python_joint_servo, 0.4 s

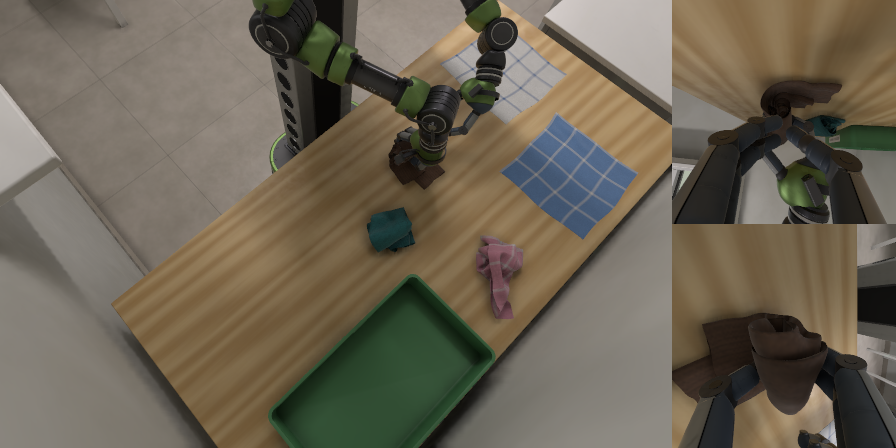R joints -24 -7 88 -7 -72 -142, 329 -81 825, -47 10 -88, -86 18 48, 9, tips 0 -11 142, 12 15 146, -12 16 146. L joints -7 -16 86 71 -43 153, 356 5 866, -13 -79 -60, 99 -17 0, 4, tips 0 11 146, 12 -10 147, -12 -10 147. Torso joints 784. Base. Camera 587 -572 1750, -24 23 -94, 68 73 1
right.servo_j([-0.420, -0.127, 1.531, -0.123, -1.248, -2.481])
right.gripper.move(0.009)
right.move_thumb(0.000, -0.011, 0.142)
right.move_index(0.012, 0.015, 0.146)
right.move_middle(-0.012, 0.016, 0.146)
left.servo_j([-0.119, -0.287, 1.499, 1.248, -0.747, 2.667])
left.gripper.move(0.004)
left.move_thumb(0.000, 0.011, 0.146)
left.move_index(0.012, -0.010, 0.147)
left.move_middle(-0.012, -0.010, 0.147)
torso.move(0.784)
base.move(0.000, 0.000, 0.000)

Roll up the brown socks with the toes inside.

right.servo_j([-0.342, -0.010, 1.376, 0.009, -1.390, -2.592])
right.gripper.move(0.000)
right.move_thumb(0.000, 0.008, 0.133)
right.move_index(0.012, -0.003, 0.138)
right.move_middle(-0.012, -0.003, 0.138)
left.move_index(0.012, -0.010, 0.146)
